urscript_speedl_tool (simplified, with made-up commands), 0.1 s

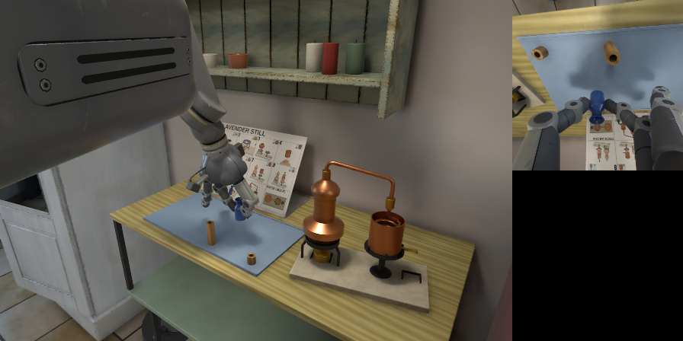R -52 403 748, 23 95 22, -71 0 71, 22, tips 0 -25 175, 30 102 174, 0 21 177, -30 94 176. Base. Camera 484, -1 38 93, 100 2 0

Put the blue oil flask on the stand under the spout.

speedl(in_tool([0.057, -0.240, -0.114, -0.24, -0.01, -0.71]), a=5)
rq_move(242)
set_thumb([0.000, 0.000, 0.000])
set_index([0.000, 0.000, 0.000])
set_middle([0.000, 0.000, 0.000])
set_ring([0.000, 0.000, 0.000])
set_base([0.000, 0.000, 0.00])
